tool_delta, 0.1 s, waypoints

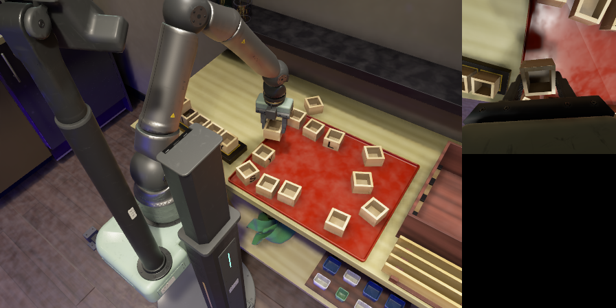R 81 892 862, 1 100 0, 94 -1 -35, 56. Base. Camera 1795, -5 76 64, 100 7 0

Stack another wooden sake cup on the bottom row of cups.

R499481498501500490490 B500500500
